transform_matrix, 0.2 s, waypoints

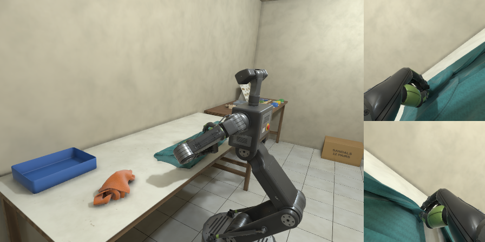R 501 -314 835, 64 0 -77, 77 1 64, 0, tips 17 44 122, 20 59 126, 4 55 124, -13 55 122, -28 56 109. L 387 158 845, 65 2 -76, -76 -2 -65, 0, tips 16 -46 121, 23 -58 125, 4 -56 124, -12 -56 121, -28 -57 109. Base. Camera -374 1332 1438, 54 -80 -27, -82 -57 5
right matrix: -0.010 0.767 0.641 0.501 1.000 0.013 0.001 -0.314 -0.008 0.641 -0.767 0.835; gripper: 0.000; thumb: 0.017 0.044 0.122; index: 0.020 0.059 0.126; middle: 0.004 0.055 0.124; ring: -0.013 0.055 0.122; little: -0.028 0.056 0.109
left matrix: 0.023 -0.759 0.650 0.387 -1.000 -0.016 0.017 0.158 -0.003 -0.650 -0.760 0.845; gripper: 0.000; thumb: 0.016 -0.046 0.121; index: 0.023 -0.058 0.125; middle: 0.004 -0.056 0.124; ring: -0.012 -0.056 0.121; little: -0.028 -0.057 0.109
base: 0.000 0.000 0.000

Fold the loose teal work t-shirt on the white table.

right matrix: -0.011 0.784 0.621 0.500 1.000 0.012 0.002 -0.314 -0.006 0.621 -0.784 0.835; gripper: 0.017; thumb: 0.014 0.029 0.125; index: 0.021 0.062 0.125; middle: 0.004 0.063 0.126; ring: -0.013 0.062 0.122; little: -0.028 0.064 0.109
left matrix: 0.023 -0.775 0.631 0.386 -1.000 -0.015 0.019 0.159 -0.005 -0.631 -0.776 0.845; gripper: 0.018; thumb: 0.015 -0.028 0.125; index: 0.021 -0.063 0.126; middle: 0.004 -0.063 0.125; ring: -0.012 -0.063 0.122; little: -0.028 -0.064 0.109
